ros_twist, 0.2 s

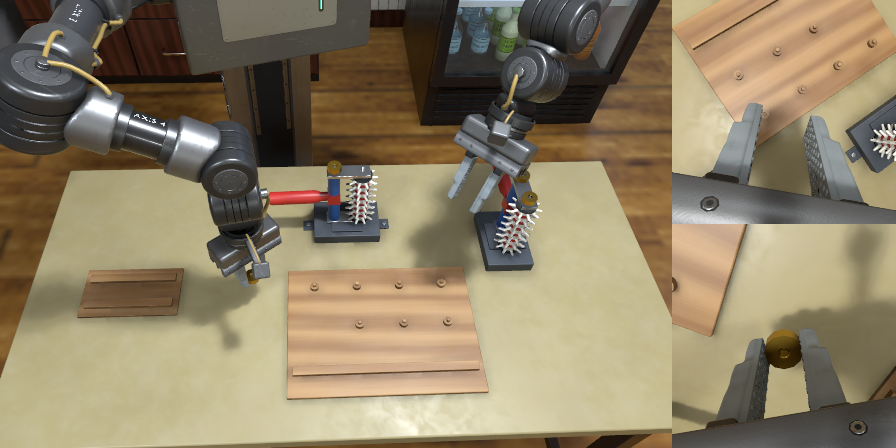R 488 -155 843, 0 1 -100, 37 -93 0, 24. L 545 197 999, 25 -44 -86, -87 -50 0, 32. Base. Camera 1020 -176 1672, -57 19 -80, 29 96 2

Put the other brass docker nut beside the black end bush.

right_twist: {linear: {x: -0.081, y: 0.182, z: 0.138}, angular: {x: 0.01, y: -0.03, z: 0.26}}
right_gripper: {position: 0.000}
left_twist: {linear: {x: 0.000, y: 0.000, z: 0.000}, angular: {x: 0.00, y: 0.00, z: 0.00}}
left_gripper: {position: 0.032}
cmd_vel: {linear: {x: 0.000, y: 0.000}, angular: {z: 0.00}}
